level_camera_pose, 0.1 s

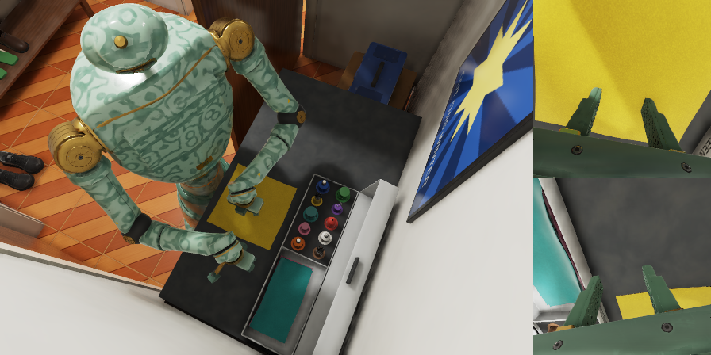R -130 1207 177, 14 99 -7, -89 15 42, 50. L -122 1250 369, -1 100 0, 91 1 -42, 50. Base. Camera 1299, -4 93 36, 100 5 0
R468802294514599493411515542050 L469813342499600500591501458050 B500500500

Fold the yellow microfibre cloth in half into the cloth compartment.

R466805305508600496410509542050 L473812349499600500591501458050
